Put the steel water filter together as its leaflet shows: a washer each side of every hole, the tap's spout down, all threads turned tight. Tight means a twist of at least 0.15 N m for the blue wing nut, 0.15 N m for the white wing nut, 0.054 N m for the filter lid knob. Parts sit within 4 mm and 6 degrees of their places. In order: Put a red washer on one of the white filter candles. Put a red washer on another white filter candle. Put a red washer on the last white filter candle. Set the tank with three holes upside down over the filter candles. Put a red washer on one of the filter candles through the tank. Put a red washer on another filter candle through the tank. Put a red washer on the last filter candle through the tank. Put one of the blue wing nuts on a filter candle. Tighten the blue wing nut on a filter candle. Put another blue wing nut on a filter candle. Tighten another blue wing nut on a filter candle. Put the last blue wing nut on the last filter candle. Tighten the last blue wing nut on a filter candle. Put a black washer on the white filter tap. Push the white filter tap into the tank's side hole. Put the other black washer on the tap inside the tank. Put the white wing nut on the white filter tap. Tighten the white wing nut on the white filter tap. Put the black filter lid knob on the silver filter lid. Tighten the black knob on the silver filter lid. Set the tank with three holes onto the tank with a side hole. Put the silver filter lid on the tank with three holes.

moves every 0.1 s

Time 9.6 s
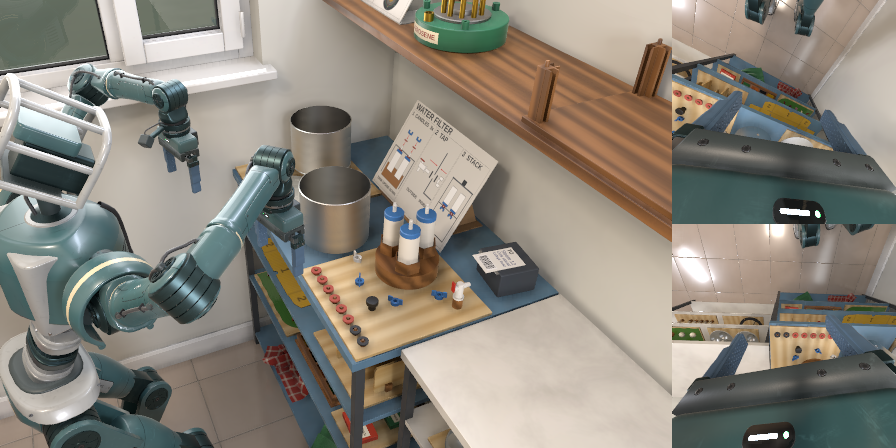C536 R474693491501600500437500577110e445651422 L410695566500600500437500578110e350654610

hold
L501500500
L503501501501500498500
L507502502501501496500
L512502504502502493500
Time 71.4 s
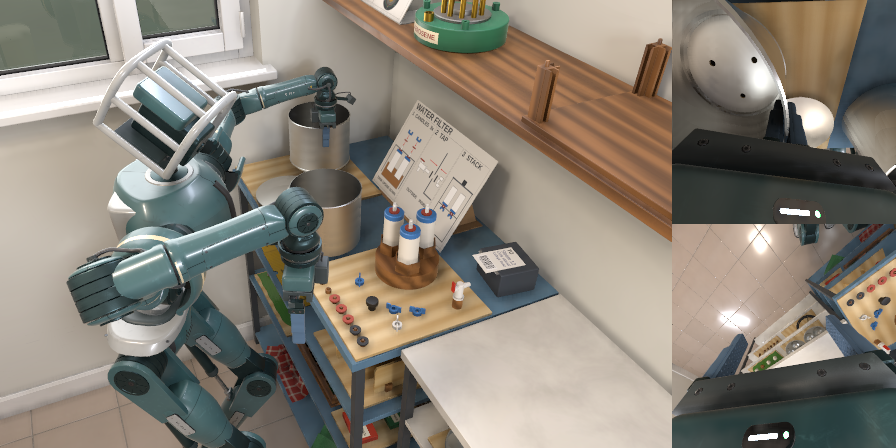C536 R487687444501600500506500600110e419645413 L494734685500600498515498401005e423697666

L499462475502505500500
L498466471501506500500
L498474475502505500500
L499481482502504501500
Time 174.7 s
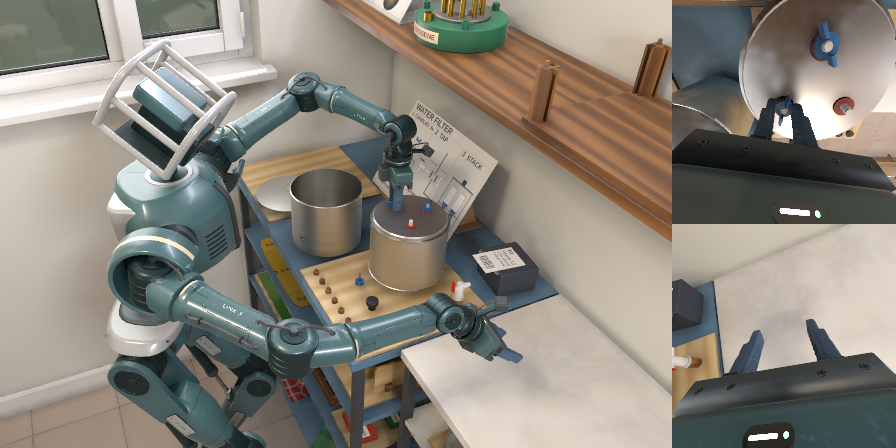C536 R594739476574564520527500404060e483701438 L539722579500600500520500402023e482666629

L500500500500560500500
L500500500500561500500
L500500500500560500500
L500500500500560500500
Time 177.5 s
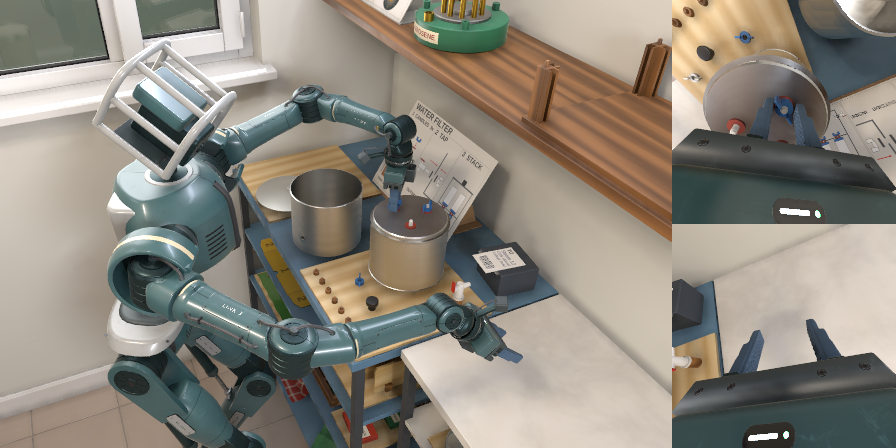C536 R594739476574564520527500404060e483701438 L539722579500600499527501596030e484675631

hold
L500499500
L500494500
L498488498500499500500
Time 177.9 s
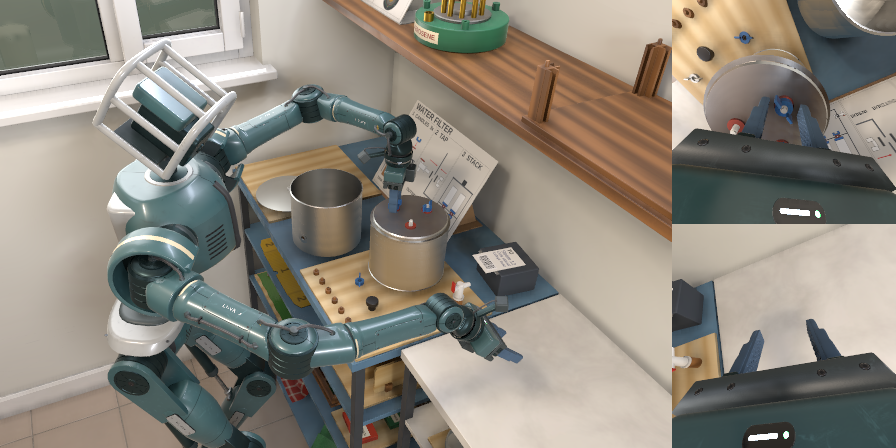C536 R594739476574564520527500404060e483701438 L539722579500600500528500596041e484675631

L490482489502492499500
L481480479504483497500
L472485469505475496500
L468495465506469494500e502483486
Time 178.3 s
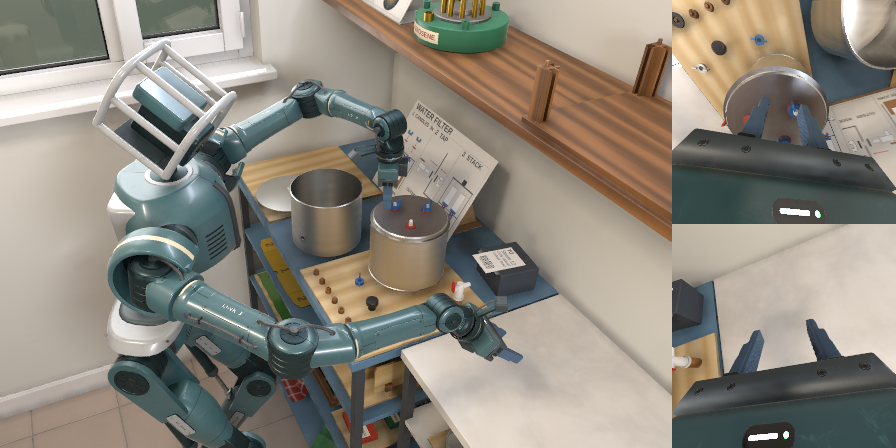C536 R594739476574564520527500404060e483701438 L532714572503600505507495600041e485670628

L469513467506465493500e505487483
L474529472505463492503e508495482
L481542480504463491500e510503483
L485549485504465490500
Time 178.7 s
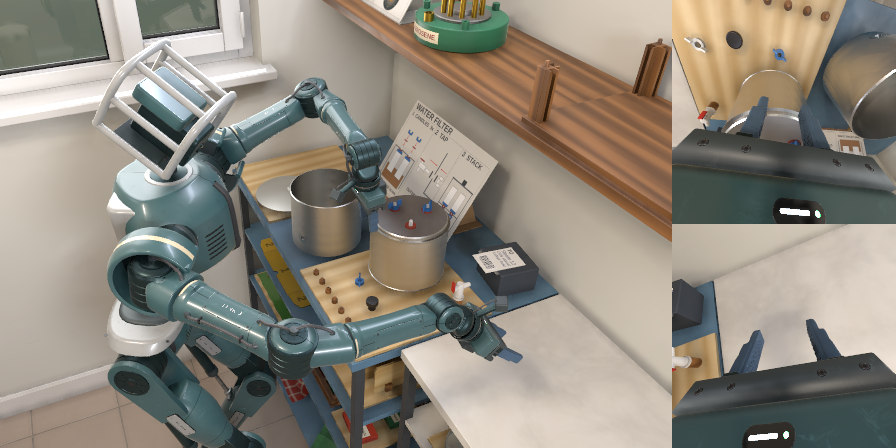C536 R594739476574564520527500404060e483701438 L521725560509598516456489589044e488667621

L488551489504467489500
L490552490503468489500
L492551492502470489500
L493548494501474489500
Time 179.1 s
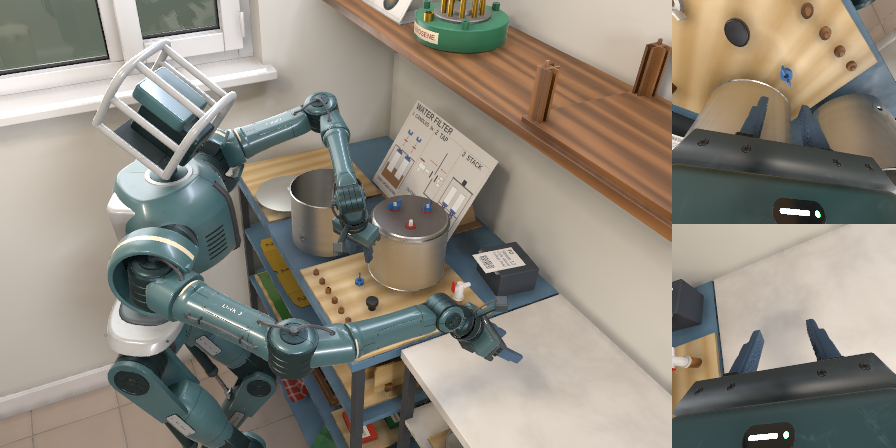C536 R594739476574564520527500404060e483701438 L516746556514595527420495559044e493674612

L497537498501483493500e507513487
L500524502500493497500
L502511503
hold
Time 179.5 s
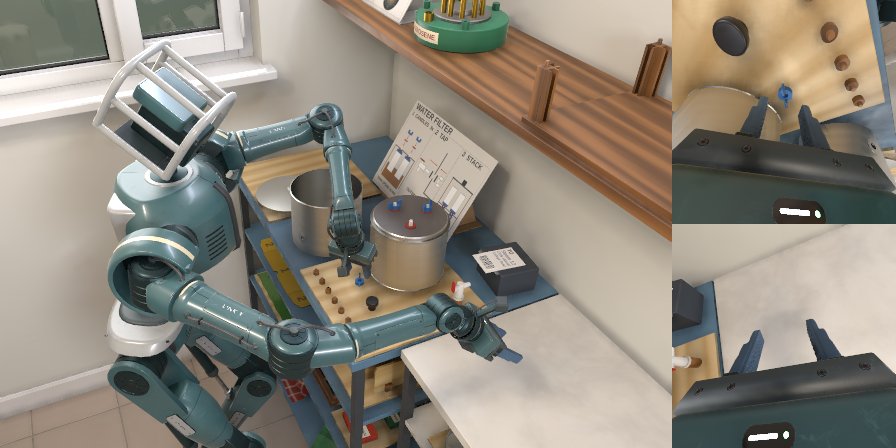C536 R594739476574564520527500404060e483701438 L516758556516594530411500546044e495678608

hold
hold
L501505502500500500497
L502512504500501500495
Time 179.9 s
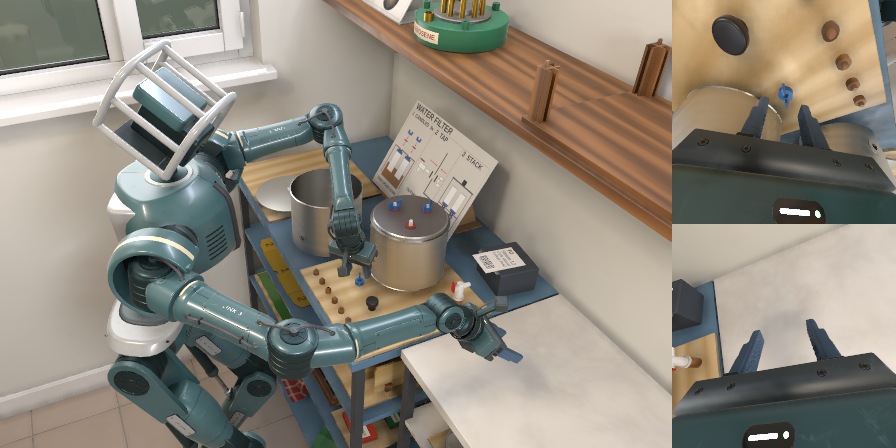C536 R594739476574564520527500404060e483701438 L516758556516594530411501546041e495679608

L503519506
L503521507
L502517506
L502511504
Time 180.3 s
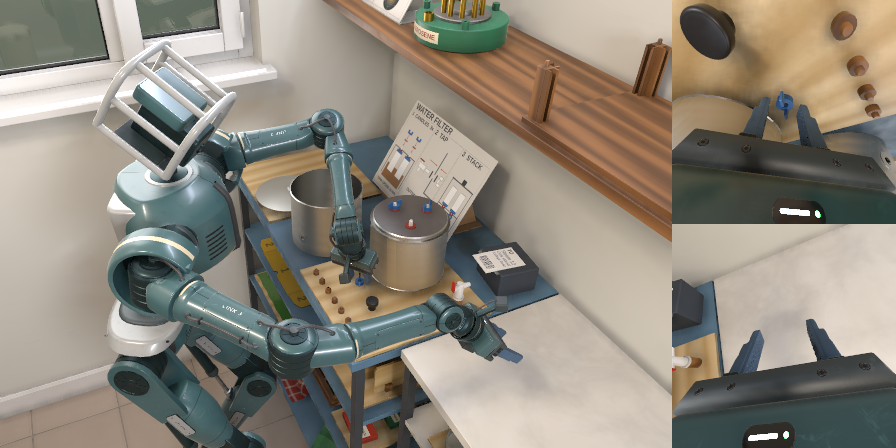C536 R594739476574564520527500404060e483701438 L517766559516594530412500547039e496683609

hold
hold
hold
L500500500500500501474
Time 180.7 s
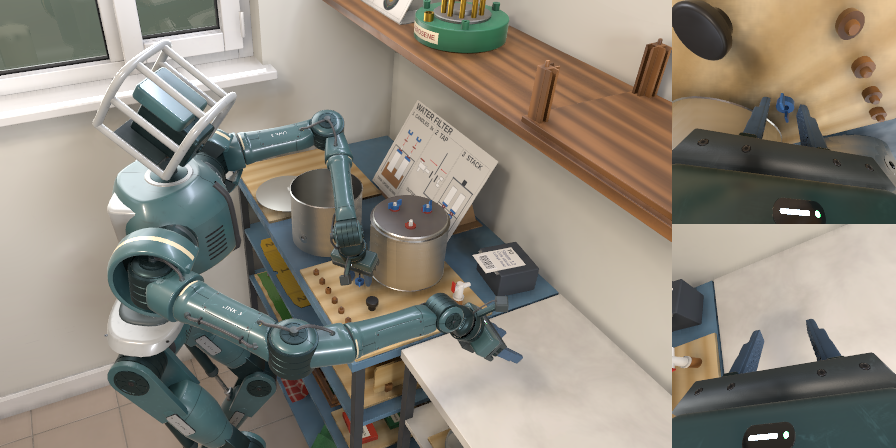C536 R594739476574564520527500404060e483701438 L518767559516594530412500547039e496684609

hold
L500500500500500500500
hold
hold
hold
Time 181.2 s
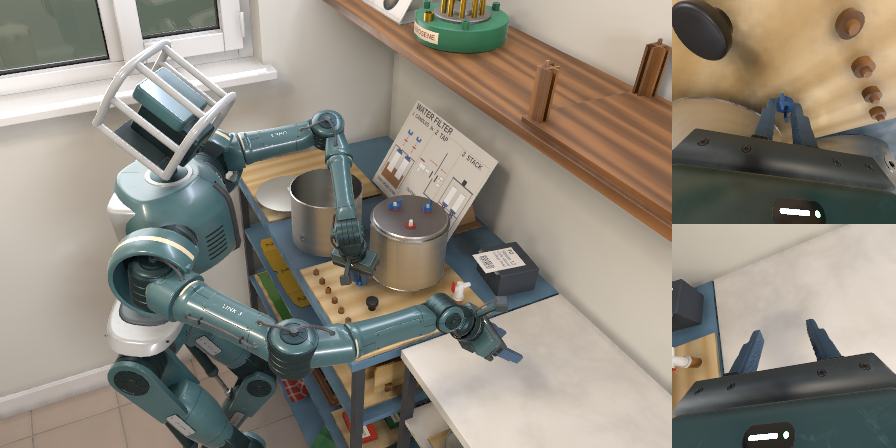C536 R594739476574564520527500404060e483701438 L518767559516594530412500547022e496684610

L499497499
L497490499
L497477498
L498462498
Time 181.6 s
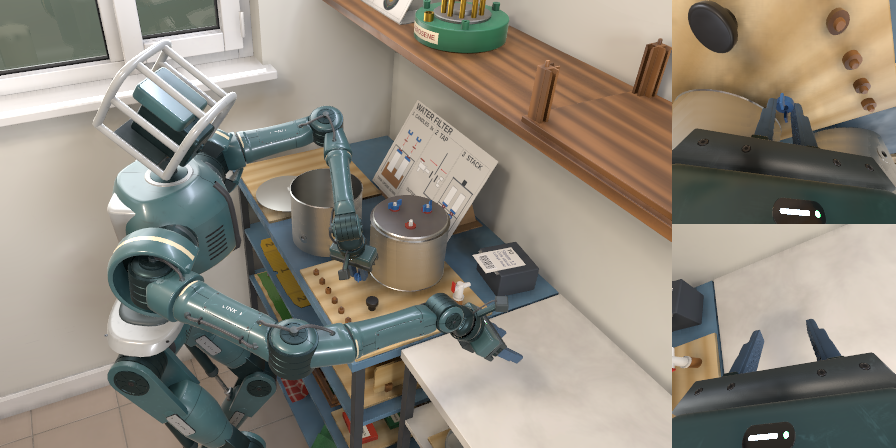C536 R594739476574564520527500404060e483701438 L517763559516594530412500547022e495681610

L499450499
L499445500
L501443500
L503443500e489471504
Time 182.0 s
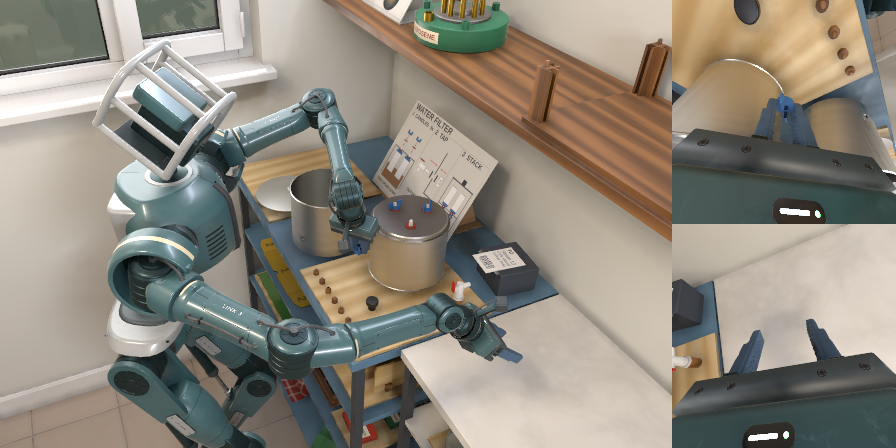C536 R594739476574564520527500404060e483701438 L517738558516594530412500547022e492670613

L509445501e490474502
L518448503e492479500
L531460506e496487496
L544475508
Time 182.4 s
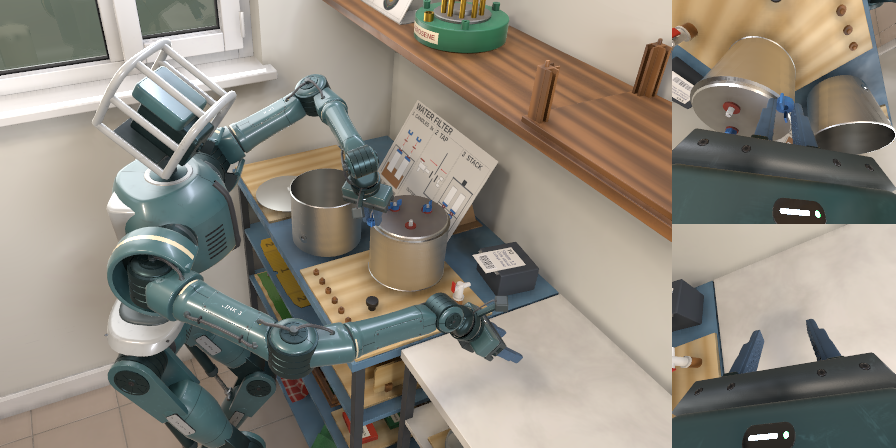C536 R593739476574564520527500404060e482701438 L526718560516594530412500547022e488661614

L552485509501499500500
L554486510
L546487508
L532492506
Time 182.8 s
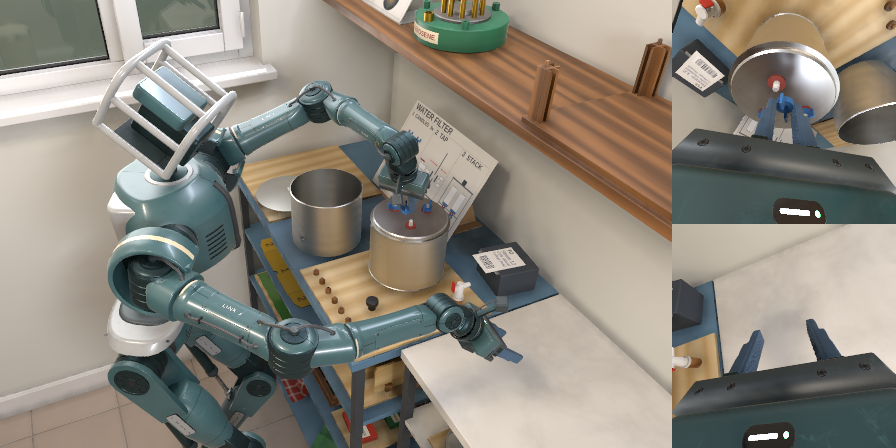C536 R594739476574564520527500404060e483701438 L544713563515594530411499547022e491663607

L517497503
L507499501
hold
hold
hold
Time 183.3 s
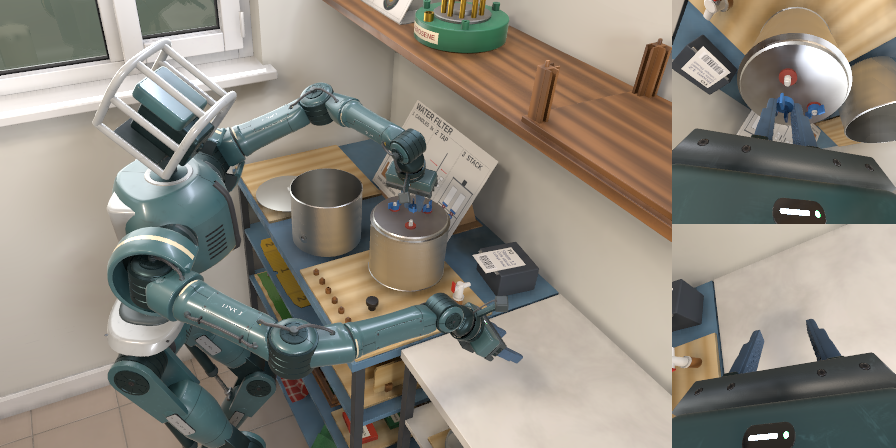C536 R594739476574564520527500404060e483701438 L549712564516594530412500547022e492663605

hold
L499504498
L498509496
L498514495
L498516495
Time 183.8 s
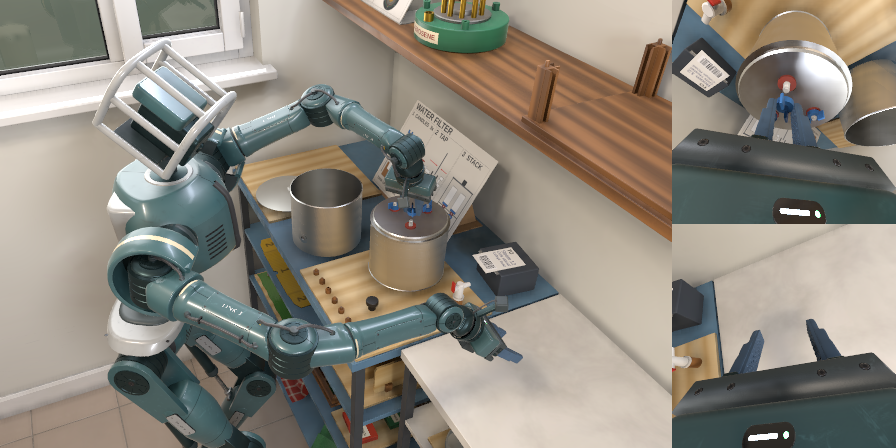C536 R594739476574564520527500404060e483701438 L548715562516594530412500547022e492664604

L499515497
L500511499
L500508500
L500506500
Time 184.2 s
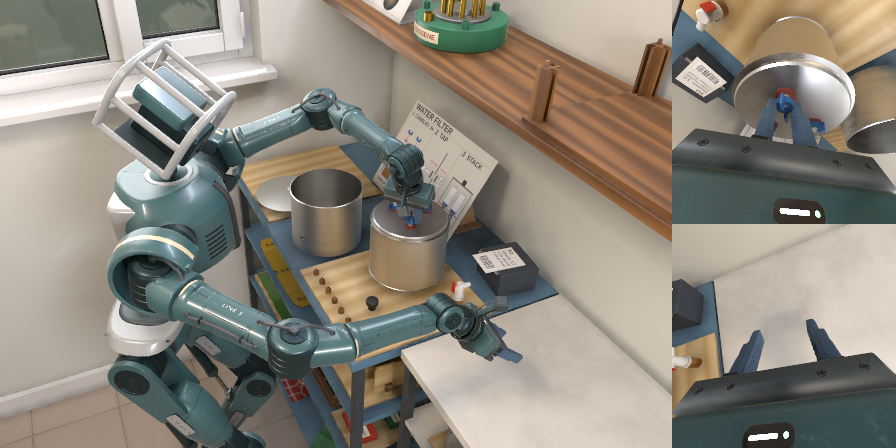C536 R594739476574564520527500404060e482701438 L548720562516594530412500547022e493667604

hold
hold
L501501500500525500500
L502501499500545500524
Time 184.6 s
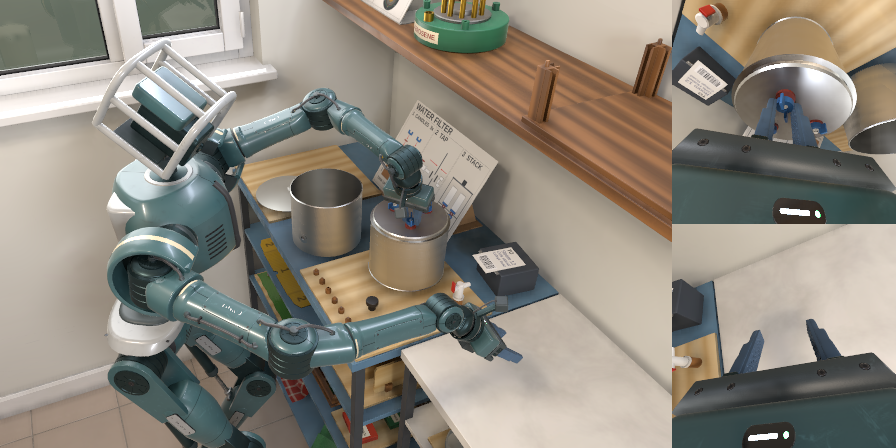C536 R594739476574564520527500404060e483701438 L548720561520594528418500557022e493667607

L501501499500535500500
L501501500500514500500
hold
hold
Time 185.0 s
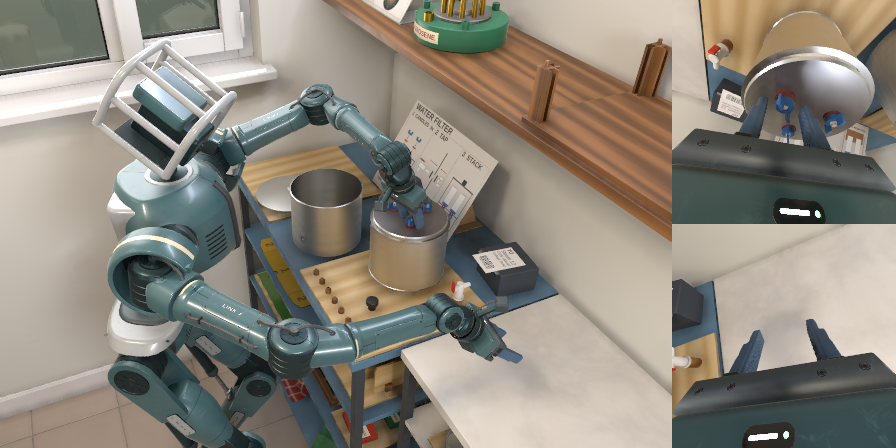C536 R594739476574564520527500404060e483701438 L549721561528594520440500580046e491667613

hold
L500500500500496501500
L499501500497477503500e503498487
L498501500493457505500
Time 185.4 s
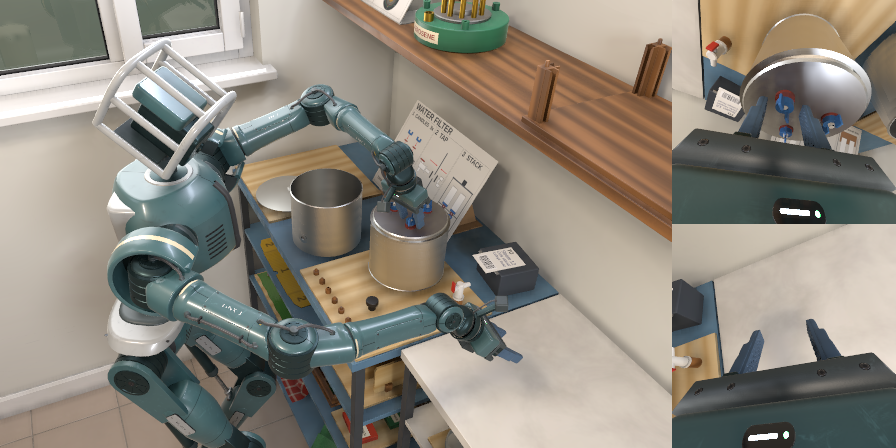C536 R594739476574564520527500404060e483701438 L548721561526594521436500577046e492667611

L498501500491447505500
L498501500490445504500
L498501500490444502500
L499501499490444500500
